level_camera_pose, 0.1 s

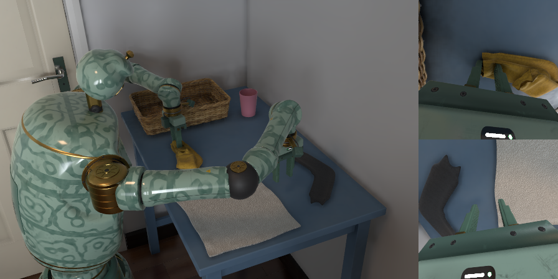R 185 825 1134, 0 100 -1, -85 0 -52, 42. L -163 892 1456, 4 100 -6, 47 -8 -88, 27. Base. Camera 1707, -2 52 85, 100 5 0
R546706533500600499415500448042 L459723614504600494547492412027 B500500500

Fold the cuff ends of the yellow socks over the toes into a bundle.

R546706534 L460724613503600494547493412021
